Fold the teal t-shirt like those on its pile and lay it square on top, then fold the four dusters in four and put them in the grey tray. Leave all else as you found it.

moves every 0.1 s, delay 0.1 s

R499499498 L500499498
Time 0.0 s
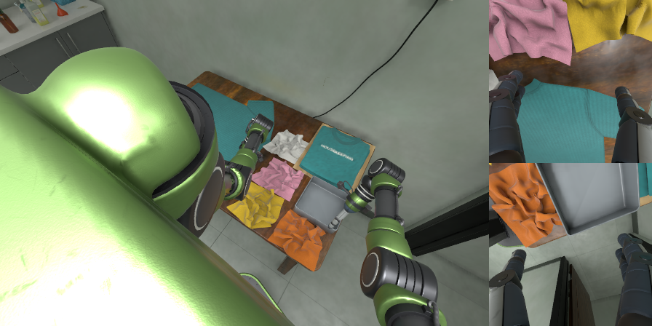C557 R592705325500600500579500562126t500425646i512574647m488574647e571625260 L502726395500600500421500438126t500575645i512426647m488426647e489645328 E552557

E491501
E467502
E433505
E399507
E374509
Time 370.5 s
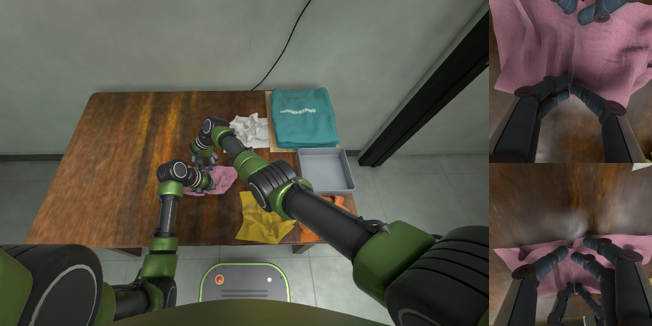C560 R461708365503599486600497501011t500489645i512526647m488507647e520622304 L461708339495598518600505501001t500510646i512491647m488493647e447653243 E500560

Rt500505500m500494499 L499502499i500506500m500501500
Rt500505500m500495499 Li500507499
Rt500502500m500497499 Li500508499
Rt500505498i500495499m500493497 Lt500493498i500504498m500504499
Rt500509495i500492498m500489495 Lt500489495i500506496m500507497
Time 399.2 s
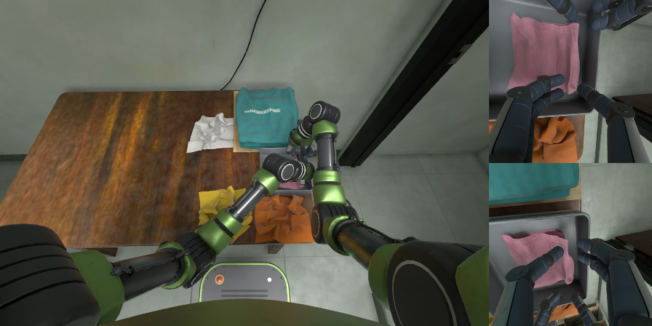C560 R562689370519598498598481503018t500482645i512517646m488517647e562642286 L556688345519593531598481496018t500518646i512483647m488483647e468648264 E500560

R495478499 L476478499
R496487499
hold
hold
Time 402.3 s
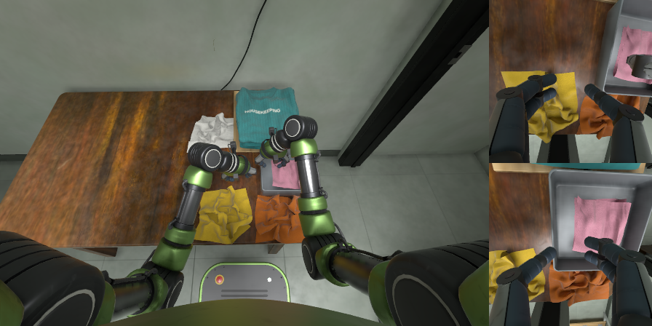C560 R529679352505599510599494512040t500471645i512528646m488528647e556649267 L498678339507598520600492503040t500529646i512472647m488472647e451652249 E500560

R474502479500497502500 L456513491493497503500
R475504479500497502500 L458515491493497503500
R475507479500498502500 L460516491493497503500
R476508479500498502500 L464519492493498503500
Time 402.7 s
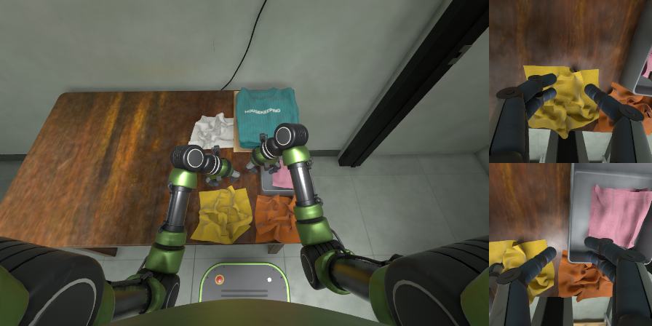C560 R520680345503599510599496515040t500471645i512528646m488528647e556650261 L483683336503599512600496507040t500529646i512472647m488472647e450652246 E500560

R477510478500498502500 L467523493493498503500
R479510480500498501500 L472525494494498503500
R482510482500498501500 L477526495494498503500
R485508485 L482523496
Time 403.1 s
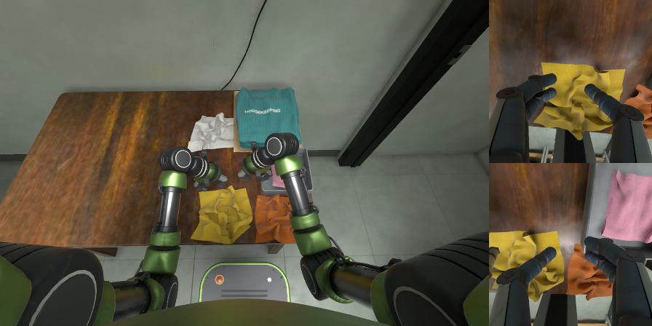C560 R513683339501599510598497517040t500471645i512528646m488528647e556651257 L472690334500600504600499510040t500529646i512472647m488472647e450652245 E500560

R489506489500499501500 L487519497496499502500
R493504492 L491512498
hold
hold
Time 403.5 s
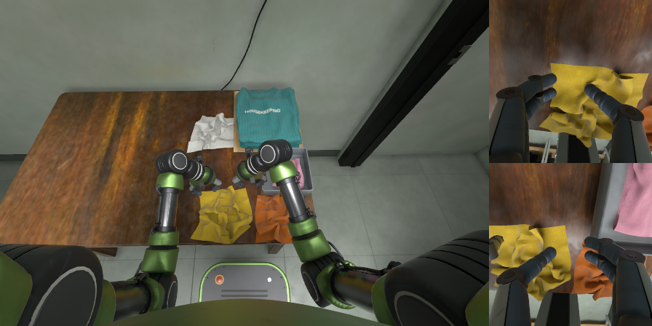C560 R509685335500599510598498519040t500471645i512528646m488528647e556651255 L468696333499600500599501511040t500529646i512472647m488472647e450652245 E500560

R500499499
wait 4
L501500499
R501500500
hold
hold
hold
R500499499 L501503500
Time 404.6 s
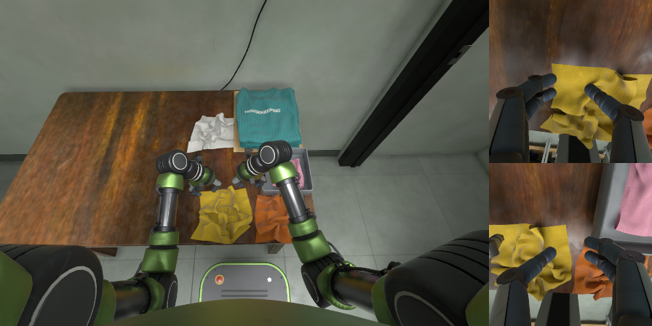C560 R509685335500599510598498519040t500471645i512528646m488528647e556651255 L468697333498600500599502511040t500529646i512472647m488472647e450652245 E500560

L501507501500499500500
L501512502500498500500
L501516502500497500500
L501519502
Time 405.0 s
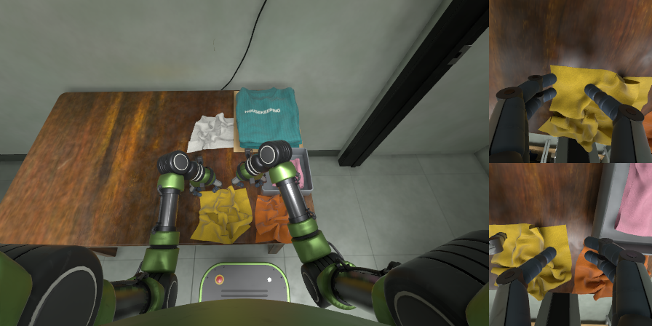C560 R509685335500599510598498519040t500471645i512528646m488528647e556651255 L468700334498600500599502513040t500529646i512472647m488472647e450652246 E500560

L501520500
L501518500
L500514499
L500509499
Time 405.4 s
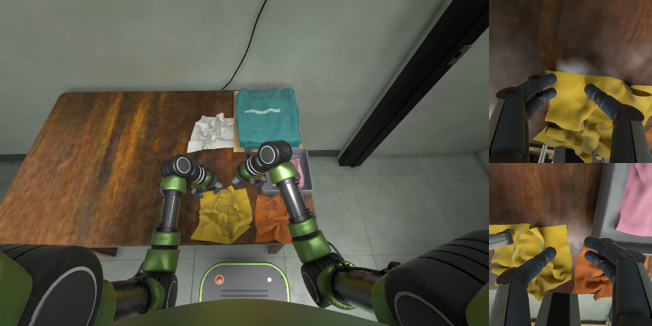C560 R509685335500599510598498519040t500471645i512528646m488528647e556651255 L468706334498600500599502514040t500529646i512472647m488472647e450652245 E500560

hold
hold
hold
L501501499t500496500i500505500m500505500
L503501500t500495500m500506500
